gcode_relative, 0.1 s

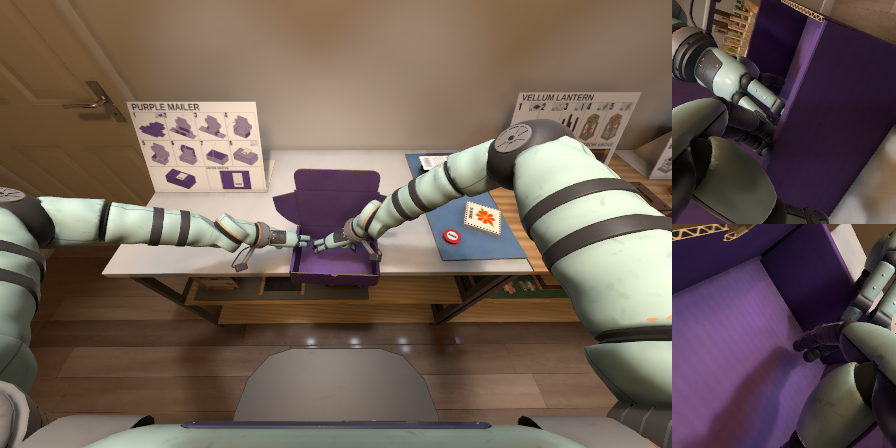R 450 1 821, 18 -2 -98, -1 100 -2, 81, tips 13 -20 98, 18 100 98, 3 101 98. L 457 117 851, 42 -15 -89, 2 99 -16, 49, tips 12 -8 105, 18 -70 105, 4 -70 105. Base. Head 0 49. Camera 112 1 1410, 60 0 -80, 0 -100 0

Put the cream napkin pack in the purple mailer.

G4 P0
